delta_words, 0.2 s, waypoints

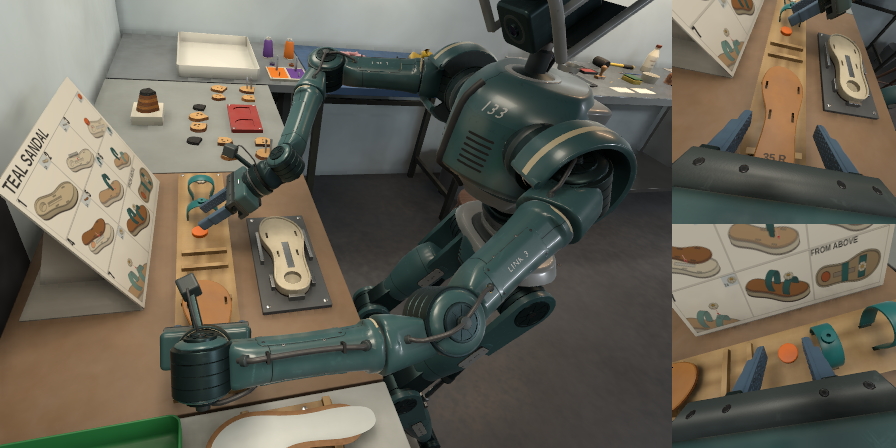R -201 562 724, -76 63 -15, -20 0 98, 49. L -121 550 420, -16 65 74, 98 0 21, 86. Base. Camera 1443, 8 60 80, 99 -14 0

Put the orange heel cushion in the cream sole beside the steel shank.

R left 7 down 13 near 1 close 6 L right 0 B500500500
